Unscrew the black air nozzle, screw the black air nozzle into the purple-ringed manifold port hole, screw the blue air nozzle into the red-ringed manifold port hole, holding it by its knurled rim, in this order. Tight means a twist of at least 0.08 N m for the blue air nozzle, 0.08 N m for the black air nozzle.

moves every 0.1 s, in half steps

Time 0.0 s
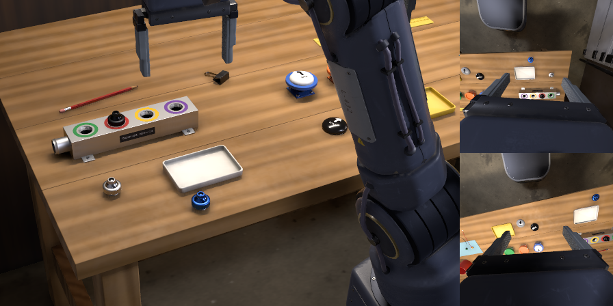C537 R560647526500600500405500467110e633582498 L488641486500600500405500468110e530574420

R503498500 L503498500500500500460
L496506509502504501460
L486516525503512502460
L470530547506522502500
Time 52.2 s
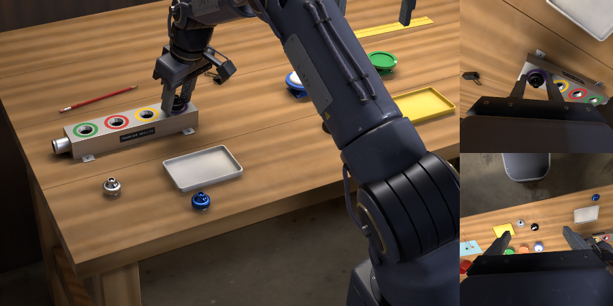C537 R560647526500600500405500467110e633582498 L479706556481597517433500426041e521608486

L501496496500396500500
L502498497499398502500
L501498498499396502500
L501498498502396501500
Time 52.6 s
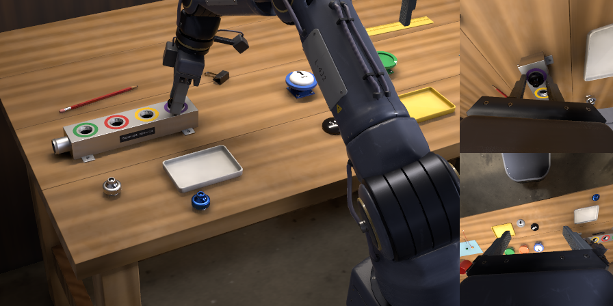C537 R560647526500600500405500467110e633582498 L478706555475597496515500401041e531615495

L502498497502396501500
L504498495500400500500
L502500497500418500500
L502500497500442500500
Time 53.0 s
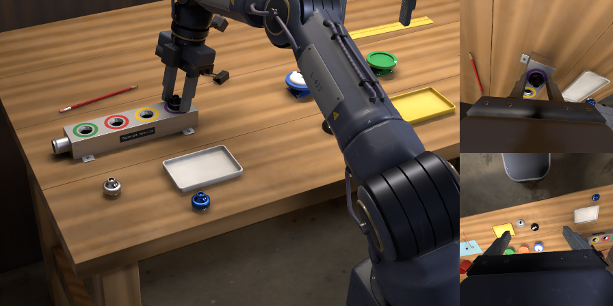C537 R560647526500600500405500467110e633582498 L479706555482597481573500432041e530629501

L502498497500464500500
L502498497500478500500
hold
hold
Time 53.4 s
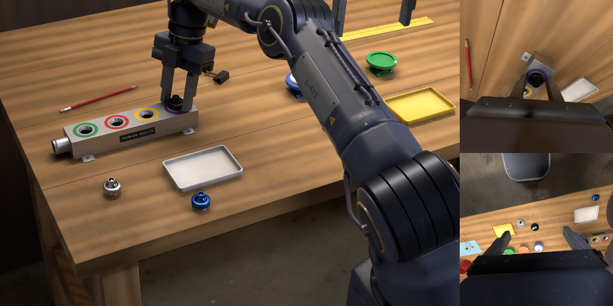C537 R560647526500600500405500467110e633582498 L479706555485597479582500443041e527634501

hold
L501498498500500500485
L501498498500504500500
L501498498500520500500
L501496498502538501500
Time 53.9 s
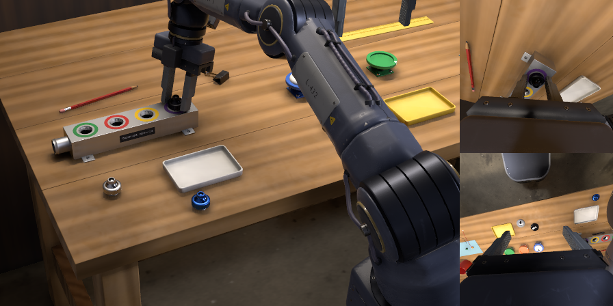C537 R560647526500600500405500467110e633582498 L479706555484597479578499438032e528633501

L501496498502560501500
L501496498500578500500
L501496498500588500492
L501496498500586500500
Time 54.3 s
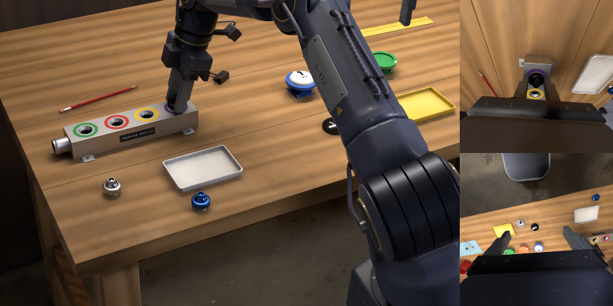C537 R560647526500600500405500467110e633582498 L478706555476597491534500406031e532620498

L501496498500586500500
L501496498500588500504
L501496498500586500500
L501496498500586500500
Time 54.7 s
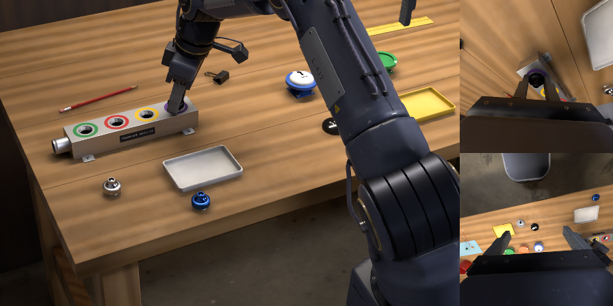C537 R560647526500600500405500467110e633582498 L478706556475597508470500405031e528611491

L501496498500586500500
L502496497500586500500
L502496497500586500500
L502496497500586500500
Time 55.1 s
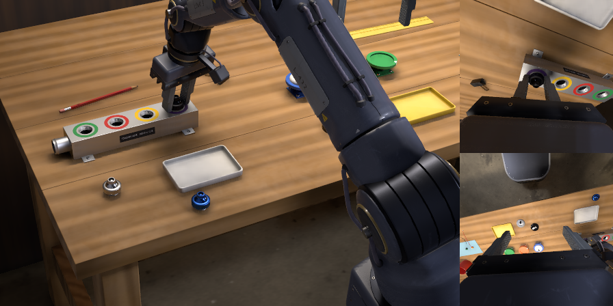C537 R560647526500600500405500467110e633582498 L479706556484597520423500437031e517608483

L502496497500584500500
L502496497500584500500
L502496497500586500500
L502496497499586502500
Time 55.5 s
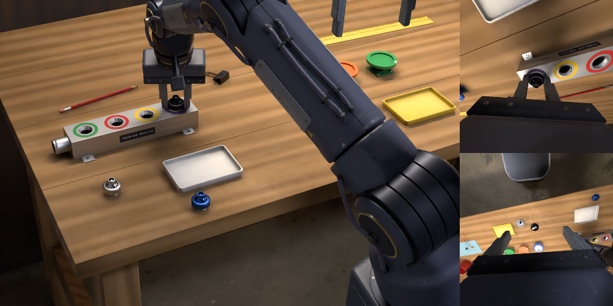C537 R560647526500600500405500467110e633582498 L479706556499596526400500496031e506612476

L502496497499586502500
L502496497500588500500
L502496497500588500500
L502496497500586500500
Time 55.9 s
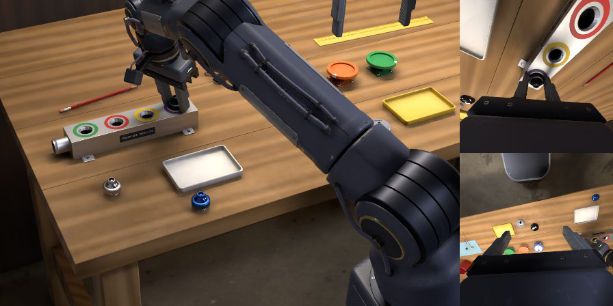C537 R560647526500600500405500467110e634582498 L479706556517597519424501565031e500622477

L502496497502586501500
L501498498502584501500
L501498498502568501500
L501498498502550501500
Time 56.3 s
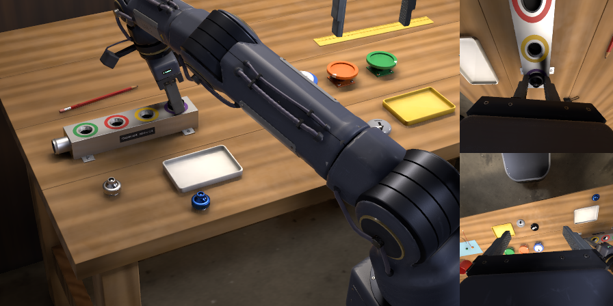C537 R560647526500600500406500467110e634582498 L479706556525597506473501596031e501634483

L501498498502526501500
L501496498502508501500
hold
hold
L501498498500498500510
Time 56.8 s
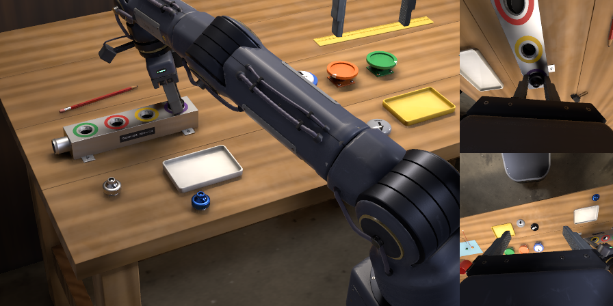C537 R560647526500600500405500467110e633582498 L479706555526597504485500599031e502637485

L501498498500494500500
L501498498502476501500
L501496498502454501500
L501496498500428500500
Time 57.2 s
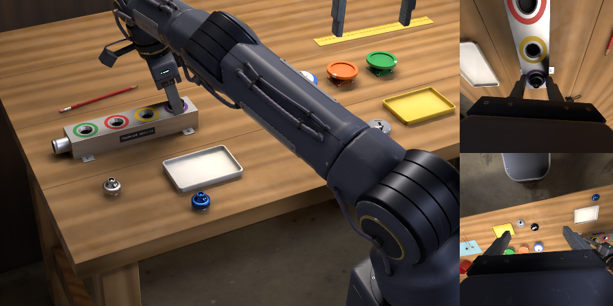C537 R560647526500600500406500467110e633582498 L479706555525597508468500595041e500633482

L503498500500408500500
L503498500500398500500
L503496500500398500500
L503496500500396500500
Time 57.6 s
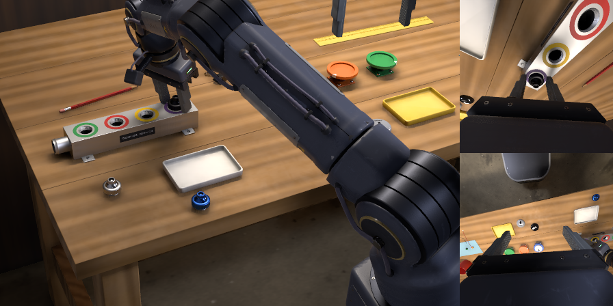C537 R560647526500600500405500467110e633582498 L479706556513597522413500550041e501619476

L501498498500396500500
L501496498500398500500
L501496498500398500500
L501498498500398500500
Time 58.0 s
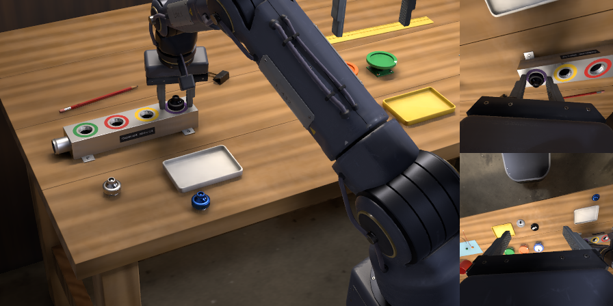C537 R560647526500600500405500467110e633582498 L479706556494597525403500474041e510610479

L501498498500396500500
L501496498500396500500
L501496498500398500500
L500498497500396500500
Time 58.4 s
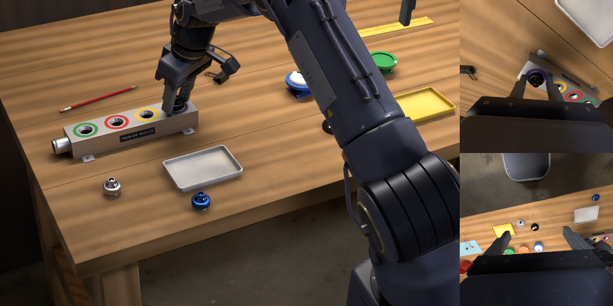C537 R560647526500600500405500467110e633582498 L479706556478597513450500414041e524609488

L500498497500398500500
L502498497500396500500
L502498497499396502500
L502498497499396502500
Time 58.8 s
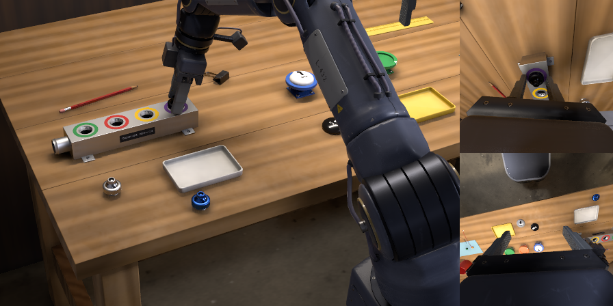C537 R560647526500600500405500467110e633582498 L478706555475597494525500403041e532619497

L502498497500402500500
L502498497500418500500
L502500497500440500500
L504500495502464501500
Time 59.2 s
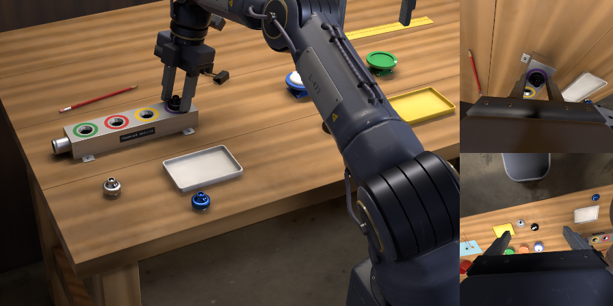C537 R560647526500600500405500467110e633582498 L479706555482597481573500431041e528632501

L502498497502478501500
L501496498500490500500
hold
hold
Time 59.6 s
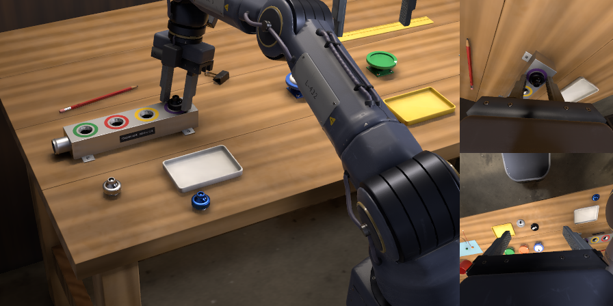C537 R560647526500600500405500467110e633582498 L479706555485597479582500443041e527634501

hold
L502498497500502500485
L502498497500504500500
L501498498502520501500
L501498498502538501500
